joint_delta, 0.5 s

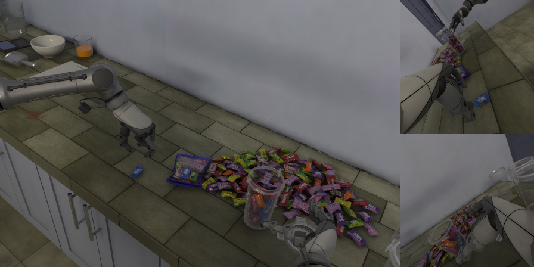R joints 21 37 -26 101 17 -31 103, 743 -224 137, 47 80 -37, 86 -51 0, 104, tips 9 -10 133, 25 112 135, 6 113 135, -11 113 131. L joints 55 45 -47 74 94 -67 -48, 731 225 69, 0 0 -100, -25 97 0, 22, tips 15 -24 123, 17 -78 123, 7 -47 81, -11 -44 71. Torso joints 688. Camera 222 -321 697, 67 44 -60, 59 -80 6

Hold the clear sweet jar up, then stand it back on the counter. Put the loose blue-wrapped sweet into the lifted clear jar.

R550399478395433516498487t501507500i500495501m500492500r500492500 L471489480496491538482499t500500500i500499500m500500500r500500500
